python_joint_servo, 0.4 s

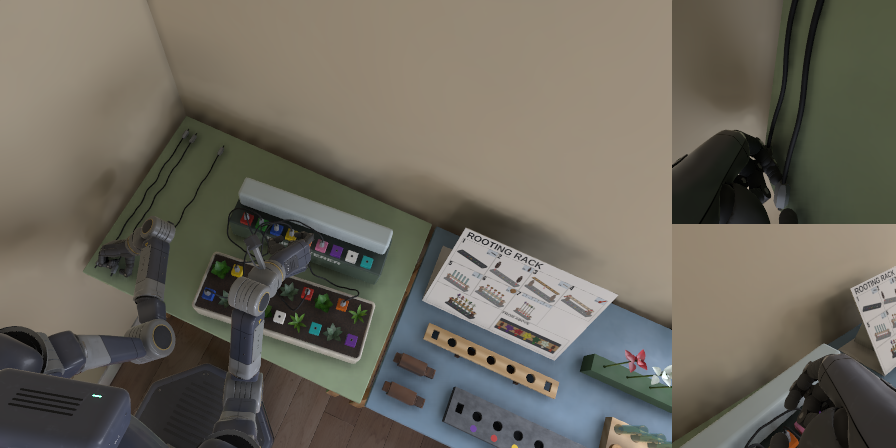R joints -27 32 6 109 -27 -87 75, 569 -88 310, 56 44 -70, 61 -79 0, 13, tips 17 27 106, 17 67 108, 7 43 74, -10 40 66, -21 39 59. L joints -31 35 70 61 -84 -93 47, 350 363 2, -69 0 -72, -6 -100 6, 13, tips 17 -27 107, 17 -67 108, 6 -44 74, -10 -40 66, -21 -39 60. Torso joints 626. Base. Camera 200 -272 1477, 36 7 -93, 40 -91 8
right.servo_j([-0.465, 0.553, 0.110, 1.904, -0.464, -1.526, 1.317])
right.gripper.move(0.013)
right.move_thumb(0.017, 0.027, 0.106)
right.move_index(0.017, 0.067, 0.108)
right.move_middle(0.007, 0.043, 0.074)
right.move_ring(-0.010, 0.040, 0.066)
right.move_little(-0.021, 0.039, 0.059)
left.servo_j([-0.538, 0.618, 1.224, 1.072, -1.469, -1.622, 0.826])
left.gripper.move(0.013)
left.move_thumb(0.017, -0.027, 0.107)
left.move_index(0.017, -0.067, 0.108)
left.move_middle(0.006, -0.044, 0.074)
left.move_ring(-0.010, -0.040, 0.066)
left.move_little(-0.021, -0.039, 0.060)
torso.move(0.626)
base.move(0.000, 0.000, 0.000)

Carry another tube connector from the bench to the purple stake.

right.servo_j([-0.465, 0.555, 0.110, 1.903, -0.464, -1.526, 1.316])
right.move_thumb(0.017, 0.027, 0.107)
right.move_index(0.017, 0.066, 0.108)
left.servo_j([-0.453, 0.669, 1.217, 0.990, -1.493, -1.664, 0.873])
left.move_thumb(0.018, -0.027, 0.107)
left.move_index(0.017, -0.066, 0.108)
left.move_ring(-0.010, -0.041, 0.066)
